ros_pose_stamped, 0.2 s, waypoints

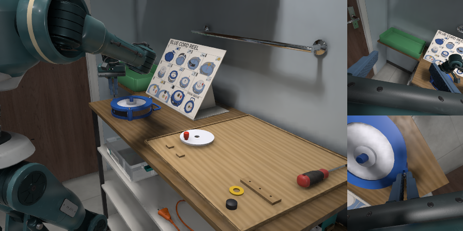R 528 -61 78, 3 1 -100, -44 90 -1, 8. L 450 265 417, 87 -32 -38, -34 -94 -1, 110. Base. Camera -541 -697 459, 88 30 -38, 32 -95 0
right_pose: {position: {x: 0.5283, y: -0.0615, z: 0.0780}, orientation: {x: -0.228, y: 0.974, z: 0.000, w: 0.014}}
right_gripper: {position: 0.0078}
left_pose: {position: {x: 0.4505, y: 0.2649, z: 0.4174}, orientation: {x: 0.816, y: -0.149, z: 0.551, w: 0.093}}
left_gripper: {position: 0.1100}
base: {forward: 0.0000, left: 0.0000, turn_left: 0.000}

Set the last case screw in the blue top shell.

right_pose: {position: {x: 0.5264, y: -0.0643, z: 0.0737}, orientation: {x: -0.228, y: 0.974, z: -0.001, w: 0.010}}
right_gripper: {position: 0.0004}
